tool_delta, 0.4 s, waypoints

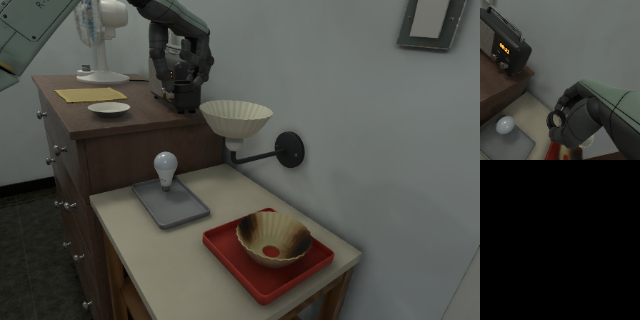R -111 105 613, 7 100 7, 72 -10 69, 38, tips 20 29 148, 30 85 150, 8 86 149, -13 52 68. Camera 421, 3 40 91, 100 -9 0

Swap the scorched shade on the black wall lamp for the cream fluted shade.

R428554496497500500485t501524493i498487497m500488497r500500500
